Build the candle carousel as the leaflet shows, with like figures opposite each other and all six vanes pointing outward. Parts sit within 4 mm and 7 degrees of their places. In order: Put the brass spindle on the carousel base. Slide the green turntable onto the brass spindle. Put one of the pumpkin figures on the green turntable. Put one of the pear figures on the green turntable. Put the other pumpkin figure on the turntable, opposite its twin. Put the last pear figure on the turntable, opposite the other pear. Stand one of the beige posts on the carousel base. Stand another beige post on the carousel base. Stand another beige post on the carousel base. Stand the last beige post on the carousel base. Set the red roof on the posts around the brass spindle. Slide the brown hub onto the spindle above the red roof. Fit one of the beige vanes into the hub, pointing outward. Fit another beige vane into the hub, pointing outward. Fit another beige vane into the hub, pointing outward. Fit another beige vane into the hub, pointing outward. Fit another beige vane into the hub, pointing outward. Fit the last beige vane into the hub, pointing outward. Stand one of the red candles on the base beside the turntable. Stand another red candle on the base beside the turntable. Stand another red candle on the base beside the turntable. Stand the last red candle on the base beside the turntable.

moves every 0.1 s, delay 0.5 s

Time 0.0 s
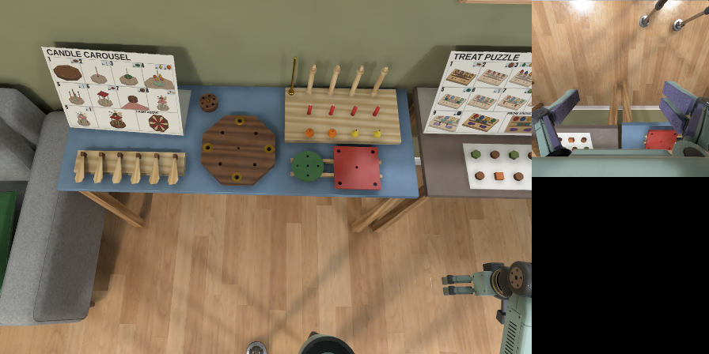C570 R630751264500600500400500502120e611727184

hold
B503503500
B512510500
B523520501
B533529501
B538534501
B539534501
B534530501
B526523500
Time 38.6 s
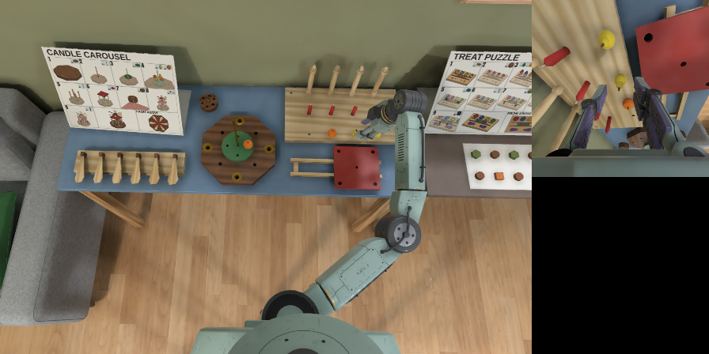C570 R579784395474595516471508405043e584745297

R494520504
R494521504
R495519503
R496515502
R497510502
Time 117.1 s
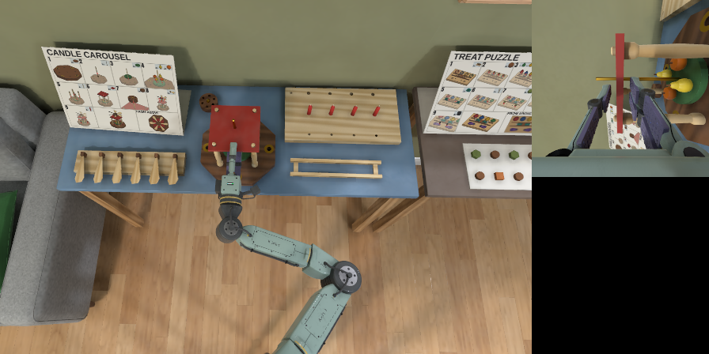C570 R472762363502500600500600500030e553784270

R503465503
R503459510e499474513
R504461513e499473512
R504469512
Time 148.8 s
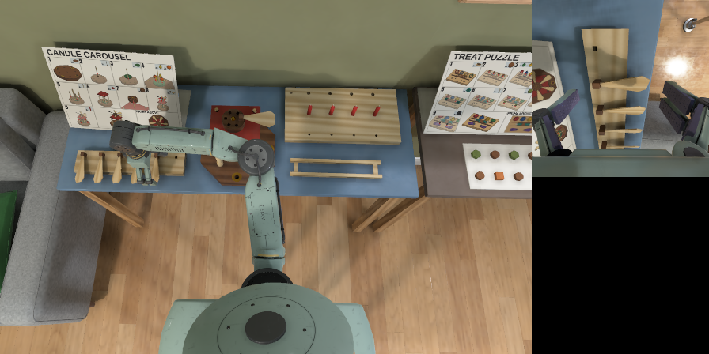C570 R401788362500600506499506400120e490727343

hold
hold
R500506501
R500513501e500503501
R500518501
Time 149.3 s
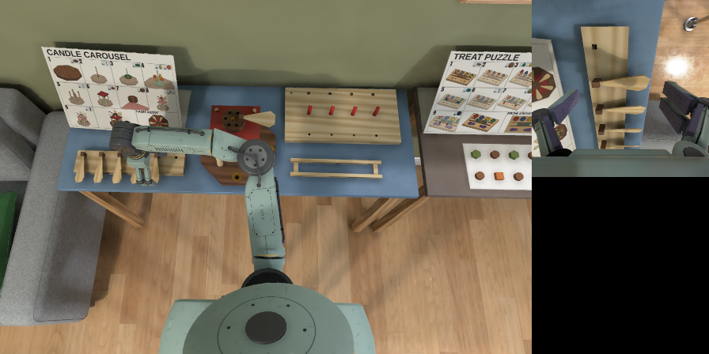C570 R401788362500600507498507400120e491727343

R500519501
R500519501
R500515501
R500509501
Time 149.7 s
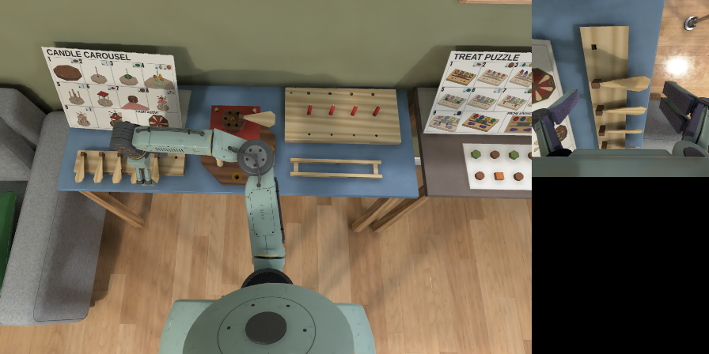C570 R401791362500600507498507400120e491728343

R500505501500500500477
hold
R500500500
hold
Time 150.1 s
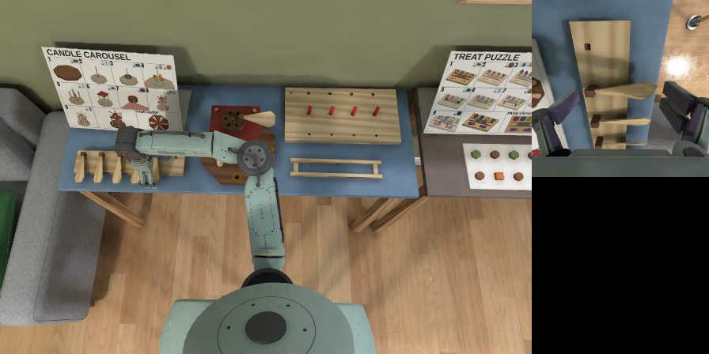C570 R401798363500600507498507400120e490731344

hold
hold
R500496500
R500491500
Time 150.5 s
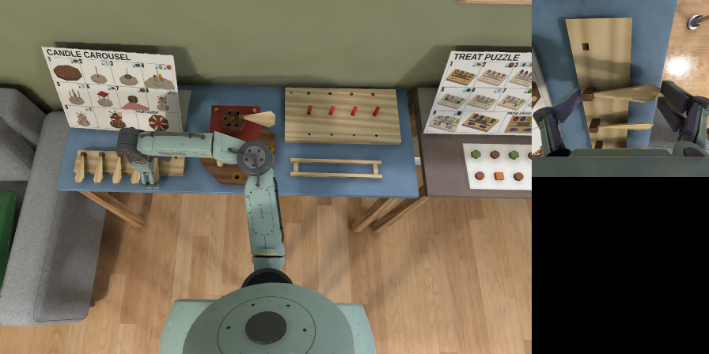C570 R401799363500600507498507400107e490732344

R501485500e500491498
R502481501e502487497
R508473504500504500500
R516464507499509500500
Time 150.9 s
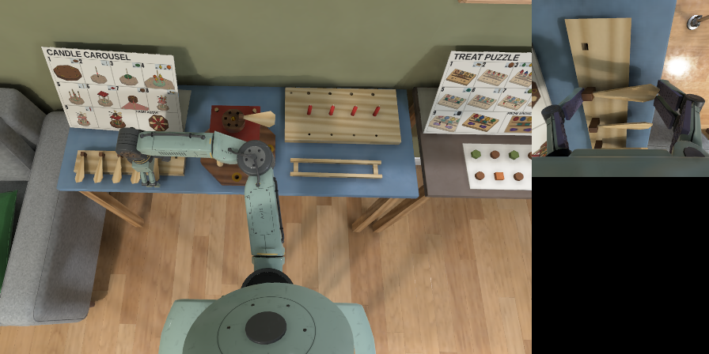C570 R401799363500600506498506400106e490732344

R524457511499519500500e519478493
R530453513498529500500e519474491
R532452514498537501500e520483494
R533452514498540501500e520488495
